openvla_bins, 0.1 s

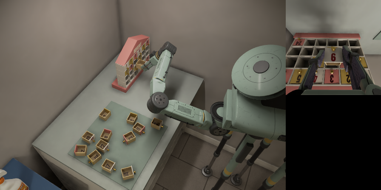R 25 -201 1575, -53 29 80, -48 67 -56, 49. Base. Camera 1255, -1 -65 -76

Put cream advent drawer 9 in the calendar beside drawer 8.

128 127 129 128 128 128 85 128 128 128
